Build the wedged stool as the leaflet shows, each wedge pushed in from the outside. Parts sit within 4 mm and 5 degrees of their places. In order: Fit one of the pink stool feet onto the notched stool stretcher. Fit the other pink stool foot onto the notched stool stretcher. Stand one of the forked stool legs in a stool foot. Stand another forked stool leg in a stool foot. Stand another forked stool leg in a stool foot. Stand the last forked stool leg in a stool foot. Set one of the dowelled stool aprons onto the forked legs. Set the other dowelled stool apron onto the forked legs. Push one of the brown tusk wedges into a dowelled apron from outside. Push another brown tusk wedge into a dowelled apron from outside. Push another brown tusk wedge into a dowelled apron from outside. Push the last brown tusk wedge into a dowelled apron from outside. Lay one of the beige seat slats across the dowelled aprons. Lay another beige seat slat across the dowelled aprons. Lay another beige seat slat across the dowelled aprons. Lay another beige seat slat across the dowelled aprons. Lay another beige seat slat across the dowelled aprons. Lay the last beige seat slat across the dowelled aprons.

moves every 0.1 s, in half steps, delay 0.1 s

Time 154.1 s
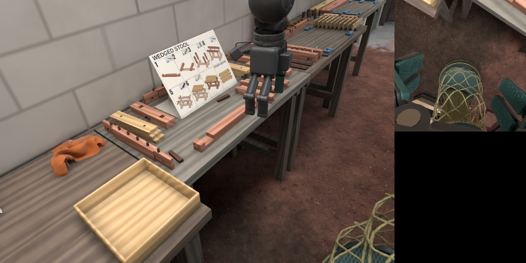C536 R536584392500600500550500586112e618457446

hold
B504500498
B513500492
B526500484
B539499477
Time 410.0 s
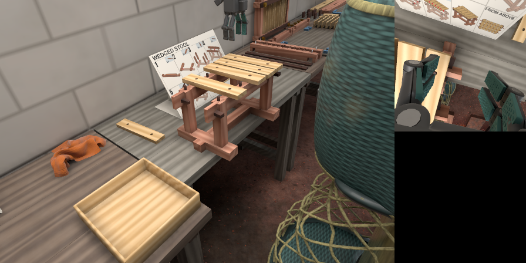C536 R534581540500600499567501574076e639467531

R494490620e503532536
R494492620e499532537
R494494620e492534537
R493496622e489536536
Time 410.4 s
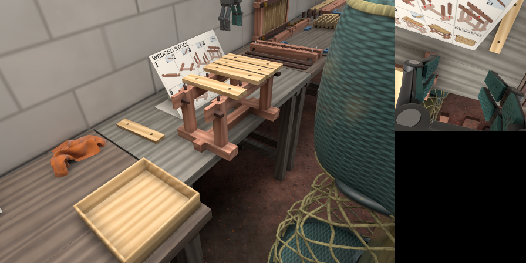C536 R532579566500600498567501574076e640475540

R494502620e483538535
R492504618e478538536
R493510614e474540535
R494518610e471542534
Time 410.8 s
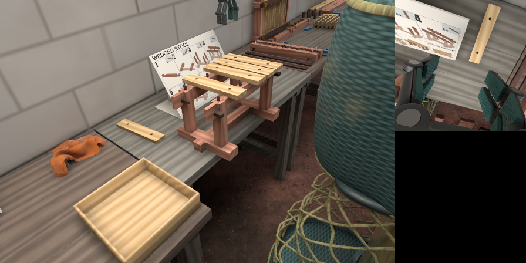C536 R531580592500600498567501574076e635484548

R494540596e469546533
R493564575e469546533
R496592548e471548532
R497612526e474548530
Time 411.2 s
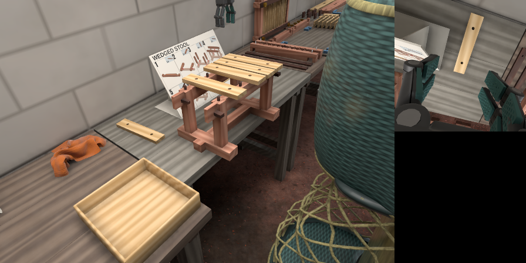C536 R530593609500600498567501574076e629494555

R498624514e472550528
R497628512e470552527
R497628510502500501500e468556527
R497624510e468558527
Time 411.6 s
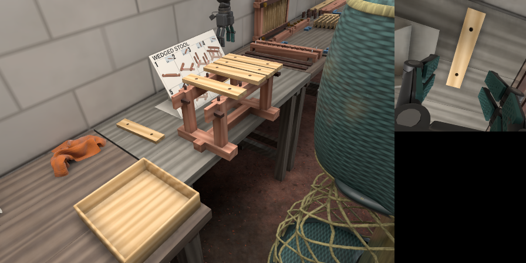C536 R530620612500600499567501574076e622506561

R498616508e469558525
R498606508e472554520
R498576506e480540513
R499544502e485526509
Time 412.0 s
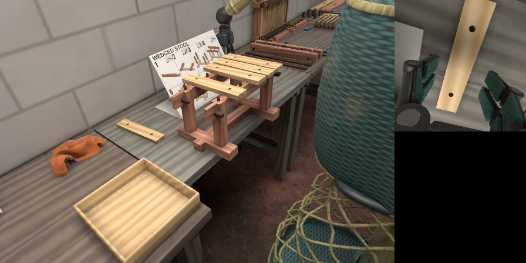C536 R529643615500600499567500574076e616518566

R498516499e495510503
hold
hold
hold
R501514498
